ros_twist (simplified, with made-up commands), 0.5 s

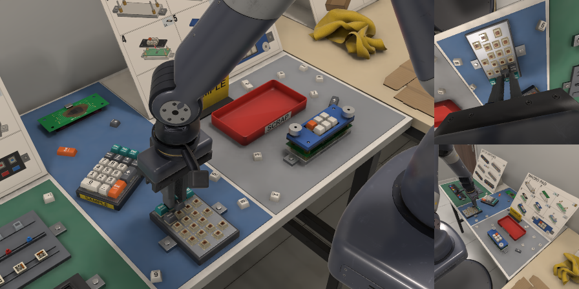R 418 217 861, 12 -2 -99, 12 99 -1, 14. Base. Camera -10 604 1477, 49 -57 -66, -76 -65 0

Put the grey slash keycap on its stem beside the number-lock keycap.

twist: {linear: {x: 0.000, y: -0.001, z: -0.005}, angular: {x: 0.01, y: -0.01, z: 0.00}}
gripper: {position: 0.011}
cmd_vel: {linear: {x: 0.000, y: 0.000}, angular: {z: 0.000}}
